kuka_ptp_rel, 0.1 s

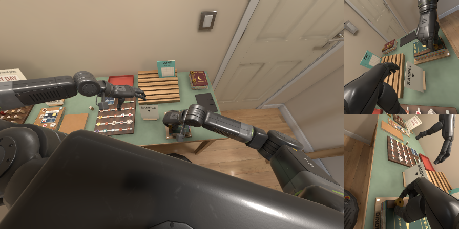R joints 47 19 -84 109 44 -58 7, 279 97 77, 1 -1 -100, 16 99 -1, 8, tips 15 32 124, 16 65 125, 7 44 64, -10 41 57, -22 41 52. L joints 95 94 -121 128 79 -34 -10, 308 314 163, 0 0 -100, -73 68 0, 96, tips 15 23 117, 21 -117 118, 4 -118 119, -13 -118 115, -28 -115 94. Torso joints 396. Base. Head 17 62. Camera 52 20 669, 45 14 -88, 29 -96 0

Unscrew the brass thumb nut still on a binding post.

R: PTP_REL {A1 2.73, A2 -1.31, A3 -1.44, A4 -3.89, A5 10.81, A6 0.02, A7 -14.50}
R: GRIP(0.0)
L: PTP_REL {A1 0.00, A2 -0.03, A3 0.01, A4 0.02, A5 -0.06, A6 -0.01, A7 0.08}
